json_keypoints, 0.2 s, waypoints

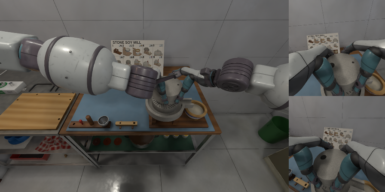R 628 -138 242, 2 54 -84, 99 8 7, 119, tips 13 -8 152, 26 139 147, 2 131 154. L 624 -90 243, 17 -45 -88, -98 -17 -10, 119, tips 14 11 151, 27 -139 147, 2 -129 155. Base. Head 0 46. Camera 204 -1 634, 69 0 -72, 0 -100 0
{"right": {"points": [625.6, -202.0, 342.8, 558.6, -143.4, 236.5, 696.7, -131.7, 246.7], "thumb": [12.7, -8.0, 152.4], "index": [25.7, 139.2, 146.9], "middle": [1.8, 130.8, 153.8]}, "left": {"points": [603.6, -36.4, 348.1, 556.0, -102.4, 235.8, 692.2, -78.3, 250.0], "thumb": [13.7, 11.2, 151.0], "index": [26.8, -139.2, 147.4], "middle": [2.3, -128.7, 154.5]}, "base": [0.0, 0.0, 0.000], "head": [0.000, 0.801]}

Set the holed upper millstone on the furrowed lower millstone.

{"right": {"points": [621.0, -192.1, 347.8, 559.7, -135.3, 240.7, 686.0, -121.5, 251.6], "thumb": [21.1, 22.0, 157.0], "index": [29.6, 117.7, 154.2], "middle": [5.3, 117.3, 155.4]}, "left": {"points": [602.5, -43.6, 352.0, 558.3, -107.0, 239.5, 686.0, -86.6, 253.0], "thumb": [21.9, -18.9, 155.3], "index": [29.6, -116.5, 154.6], "middle": [5.8, -115.5, 155.7]}, "base": [-0.1, 0.0, 0.000]}
